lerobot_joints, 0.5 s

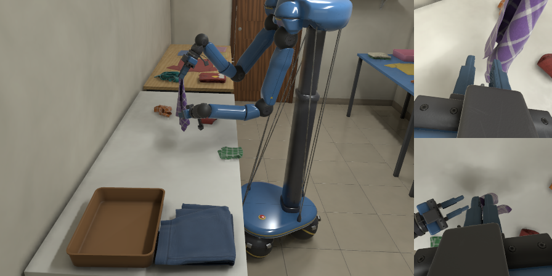R joints -29 35 104 -5 -107 7, 605 58 372, 50 18 -85, 34 -94 0, 7. L joints 13 6 91 61 -71 -73, 589 143 177, 55 -72 -42, -79 -61 0, 26. Torso joints 762. Base. Camera 393 1942 950, 3 -89 -45, -100 -4 2
{"right_j1.pos": -29.3, "right_j2.pos": 34.7, "right_j3.pos": 103.7, "right_j4.pos": -5.1, "right_j5.pos": -106.9, "right_j6.pos": 6.6, "right_grip.pos": 7, "left_j1.pos": 12.9, "left_j2.pos": 6.1, "left_j3.pos": 90.8, "left_j4.pos": 60.8, "left_j5.pos": -71.1, "left_j6.pos": -72.6, "left_grip.pos": 27, "t1.pos": 761.9, "forward.pos": 0.0, "left.pos": 0.0, "turn_left.pos": 0.0}

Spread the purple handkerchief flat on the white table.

{"right_j1.pos": -29.3, "right_j2.pos": 34.7, "right_j3.pos": 103.7, "right_j4.pos": -5.1, "right_j5.pos": -106.9, "right_j6.pos": 6.6, "right_grip.pos": 6, "left_j1.pos": 9.5, "left_j2.pos": 8.4, "left_j3.pos": 84.2, "left_j4.pos": 61.3, "left_j5.pos": -66.1, "left_j6.pos": -74.9, "left_grip.pos": 27, "t1.pos": 761.9, "forward.pos": 0.0, "left.pos": 0.1, "turn_left.pos": 0.0}
